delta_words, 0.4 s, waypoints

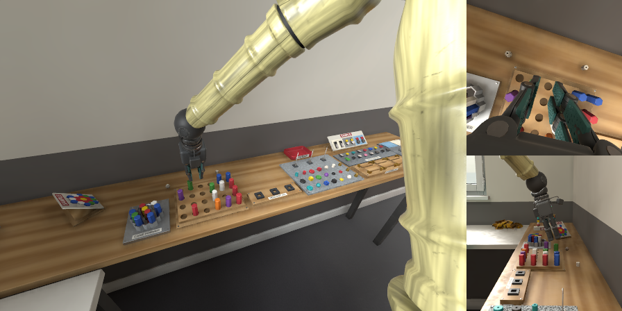R -145 408 531, -10 95 28, 95 1 33, 26. Camera 511, 0 53 85, 100 0 0

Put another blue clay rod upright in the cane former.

R right 80 down 7 away 60 tipaway 0
